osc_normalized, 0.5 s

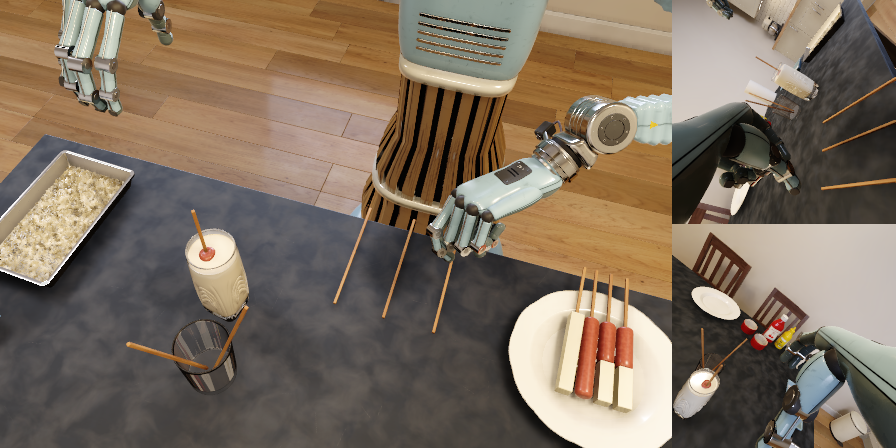R 497 -337 374, 0 0 -100, 100 0 0, 108, tips 16 23 126, 25 155 127, 7 155 127, -11 156 122, -28 156 103. L 456 88 129, 35 10 -93, -53 84 -10, 10, tips 17 -62 127, 16 -108 127, 7 -69 81, -10 -63 71, -21 -60 63. Camera 947 61 804, -57 -19 -80, -32 95 0

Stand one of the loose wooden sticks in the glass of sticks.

[0.000, 0.000, 0.000, 0.000, 0.000, 0.000, -1.00, 0.000, 0.000, 0.000, 0.000, 0.000, 0.000, 0.000, 0.000, 0.000, 0.000, 0.000, 0.000, 0.000, 0.000, 0.000, -0.405, -0.058, -0.383, 0.149, -0.133, -0.534, 0.93, -0.001, -0.029, -0.003, 0.000, -0.001, 0.000, 0.006, 0.002, 0.004, 0.001, 0.001, 0.001, 0.001, 0.001, 0.000]
